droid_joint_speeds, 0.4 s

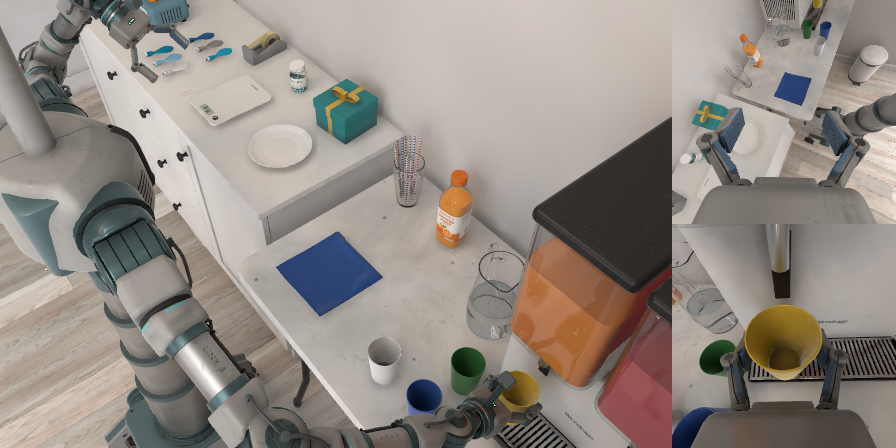R joints 3 68 -23 68 -24 14 -87, 520 -636 191, 89 3 -45, 3 -100 0, 70. L joints 16 67 30 143 -66 84 -13, 300 237 558, 41 -66 -63, -91 -38 -20, 96. Torso joints 483. Base. Camera -34 -918 1318, 35 56 -75, 82 -57 -5

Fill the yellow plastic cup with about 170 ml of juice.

[0.33, -0.03, -0.27, -0.11, -0.12, 0.01, 0.12, 0.39, 0.00, 0.00, 0.00, 0.00, 0.00, 0.00, 0.00, 0.00, 0.000, 0.000, 0.000, 0.000]
